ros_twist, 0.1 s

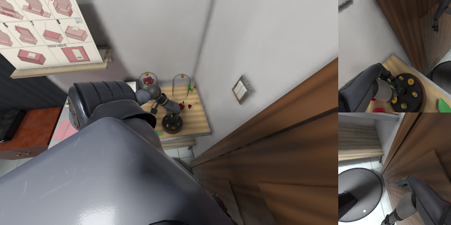R 153 -164 808, -43 0 -90, 89 15 -43, 96, tips 15 -12 123, 21 106 124, 4 106 125, -13 107 122, -28 104 102. L 313 285 909, -8 -7 -99, -68 73 0, 1, tips 15 -35 124, 16 -57 125, 7 -44 64, -10 -42 57, -22 -41 52. Base. Head 51 60. Camera 92 52 1537, 31 38 -87, 77 -63 0

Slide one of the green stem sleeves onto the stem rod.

right_twist: {linear: {x: 0.000, y: 0.000, z: 0.000}, angular: {x: 0.00, y: 0.00, z: 0.00}}
right_gripper: {position: 0.096}
right_thumb: {thumb_x: 0.000, thumb_y: 0.000, thumb_z: 0.000}
right_index: {index_x: 0.000, index_y: 0.000, index_z: 0.000}
right_middle: {middle_x: 0.000, middle_y: 0.000, middle_z: 0.000}
right_ring: {ring_x: 0.000, ring_y: 0.000, ring_z: 0.000}
right_little: {little_x: 0.000, little_y: 0.000, little_z: 0.000}
left_twist: {linear: {x: 0.000, y: -0.001, z: -0.104}, angular: {x: 0.00, y: 0.00, z: 0.00}}
left_gripper: {position: 0.000}
left_thumb: {thumb_x: 0.000, thumb_y: 0.000, thumb_z: 0.000}
left_index: {index_x: 0.000, index_y: 0.000, index_z: 0.000}
left_middle: {middle_x: 0.000, middle_y: 0.000, middle_z: 0.000}
left_ring: {ring_x: 0.000, ring_y: 0.000, ring_z: 0.000}
left_little: {little_x: 0.000, little_y: 0.000, little_z: 0.000}
cmd_vel: {linear: {x: 0.000, y: 0.000}, angular: {z: 0.00}}
head: {pan: 0.00, tilt: 0.00}
